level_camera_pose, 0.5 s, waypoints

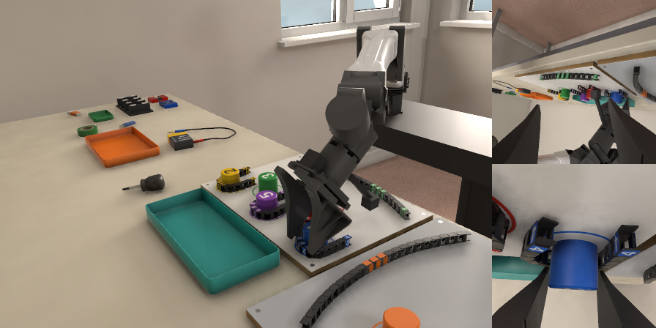R 69 370 563, -65 65 -39, 50 -2 -87, 52. L 442 285 653, -77 59 24, -11 25 -96, 75. Camera 392, -2 39 92, 100 6 0
R517593391435565461550498413052 L610571413423559524489525404075

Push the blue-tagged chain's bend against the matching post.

R517592391435566462550499413052
